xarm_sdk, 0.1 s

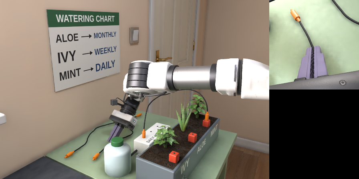R 813 -97 21, 12 69 -71, 98 -17 0, 3. Base. Camera 275 575 492, 51 -81 -29, -85 -53 0
arm.set_servo_cartesian([813.1, -97.5, 20.8, -179.9, -44.8, 79.9])
arm.set_gripper_position(24)
base.move(0.0, 0.0, 0.0)

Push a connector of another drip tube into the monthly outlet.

arm.set_gripper_position(217)
base.move(0.0, -0.2, 0.0)
